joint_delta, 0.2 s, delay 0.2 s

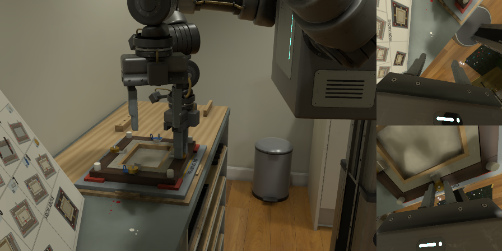R joints 98 1 -115 119 -65 -5 45, 371 -40 60, 0 0 -100, -32 -95 0, 22. L joints 130 37 -119 135 -65 19 110, 397 250 235, 0 0 -100, -96 -28 0, 64. Torso joints 801. Base. Camera 300 968 472, 5 -95 -32, -100 -5 1

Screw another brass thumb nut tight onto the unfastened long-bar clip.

R480507522495471495991494 L498500500501500497500500 T502 B500500500
